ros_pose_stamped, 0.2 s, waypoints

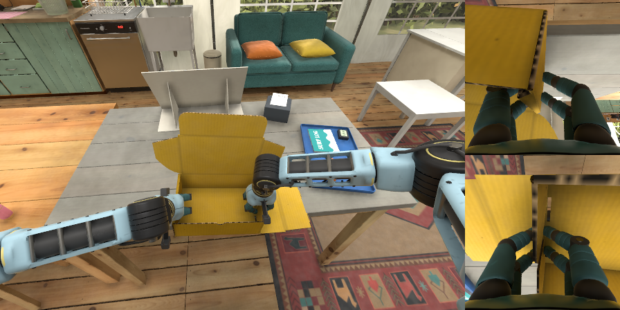R 466 -121 803, 18 -1 -98, 1 100 0, 0, tips 19 -7 131, 19 7 130, -19 8 131, -19 -7 131. L 464 128 860, 61 -1 -79, 2 100 1, 3, tips 18 5 127, 19 -14 128, -19 -16 129, -19 3 127. Base. Head -6 46. Camera 134 -7 1391, 69 -7 -72, -10 -99 0
right_pose: {position: {x: 0.4662, y: -0.1214, z: 0.8026}, orientation: {x: 0.005, y: 0.996, z: -0.003, w: 0.090}}
right_gripper: {position: 0.0000}
right_thumb: {thumb_x: 0.0189, thumb_y: -0.0071, thumb_z: 0.1311}
right_index: {index_x: 0.0186, index_y: 0.0070, index_z: 0.1303}
right_middle: {middle_x: -0.0186, middle_y: 0.0080, middle_z: 0.1308}
right_ring: {ring_x: -0.0186, ring_y: -0.0068, ring_z: 0.1307}
left_pose: {position: {x: 0.4645, y: 0.1277, z: 0.8600}, orientation: {x: 0.013, y: 0.946, z: -0.001, w: 0.323}}
left_gripper: {position: 0.0027}
left_thumb: {thumb_x: 0.0184, thumb_y: 0.0052, thumb_z: 0.1266}
left_index: {index_x: 0.0186, index_y: -0.0137, index_z: 0.1277}
left_middle: {middle_x: -0.0186, middle_y: -0.0158, middle_z: 0.1289}
left_ring: {ring_x: -0.0186, ring_y: 0.0029, ring_z: 0.1267}
base: {forward: 0.0000, left: 0.0000, turn_left: 0.000}
head: {pan: -0.101, tilt: 0.800}

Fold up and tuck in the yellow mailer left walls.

right_pose: {position: {x: 0.4663, y: -0.1217, z: 0.8015}, orientation: {x: 0.005, y: 0.996, z: -0.003, w: 0.089}}
right_thumb: {thumb_x: 0.0188, thumb_y: 0.0010, thumb_z: 0.1274}
right_index: {index_x: 0.0196, index_y: -0.0061, index_z: 0.1241}
right_middle: {middle_x: -0.0186, middle_y: 0.0003, middle_z: 0.1278}
right_ring: {ring_x: -0.0176, ring_y: 0.0016, ring_z: 0.1268}
left_pose: {position: {x: 0.4641, y: 0.1268, z: 0.8532}, orientation: {x: 0.011, y: 0.946, z: -0.003, w: 0.325}}
left_gripper: {position: 0.0000}
left_thumb: {thumb_x: 0.0186, thumb_y: -0.0111, thumb_z: 0.1172}
left_index: {index_x: 0.0186, index_y: 0.0110, index_z: 0.1138}
left_middle: {middle_x: -0.0186, middle_y: 0.0158, middle_z: 0.1090}
left_ring: {ring_x: -0.0186, ring_y: -0.0207, ring_z: 0.1088}
base: {forward: -0.0001, left: 0.0000, turn_left: 0.000}
